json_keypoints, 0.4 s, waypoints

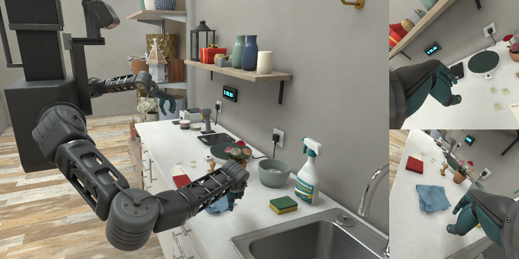R 565 -269 991, 6 7 -100, 60 80 9, 18, tips 15 24 124, 15 70 125, 6 43 75, -10 40 67. L 500 333 1192, 14 4 -99, -95 -29 -14, 31, tips 15 -24 124, 21 -69 125, 4 -70 125, -13 -71 122. Base. Camera 134 -1006 1571, 34 88 -33, 93 -36 0
{"right": {"points": [557.9, -277.4, 1110.6, 553.5, -284.3, 989.4, 576.3, -254.1, 992.8], "thumb": [15.4, 23.7, 124.2], "index": [15.5, 70.1, 125.2], "middle": [6.3, 43.4, 74.6], "ring": [-10.1, 40.3, 66.6]}, "left": {"points": [483.5, 328.4, 1310.9, 475.9, 326.0, 1188.5, 523.9, 340.5, 1195.7], "thumb": [15.1, -23.9, 124.0], "index": [20.8, -69.5, 125.2], "middle": [3.8, -69.7, 124.9], "ring": [-12.7, -70.7, 121.5]}, "base": [0.0, 0.0, 0.000]}

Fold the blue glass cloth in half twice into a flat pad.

{"right": {"points": [558.2, -277.5, 1110.7, 553.6, -284.5, 989.4, 576.8, -253.8, 992.9], "thumb": [15.5, 23.6, 124.2], "index": [14.7, 70.7, 125.0], "middle": [6.2, 43.5, 75.0], "ring": [-10.0, 40.3, 66.7]}, "left": {"points": [507.7, 200.3, 1247.0, 495.0, 197.4, 1125.0, 544.8, 206.7, 1130.2], "thumb": [15.2, -23.6, 124.0], "index": [20.8, -69.6, 125.2], "middle": [3.8, -69.8, 125.0], "ring": [-12.7, -70.6, 121.6]}, "base": [0.0, 0.2, 0.000]}
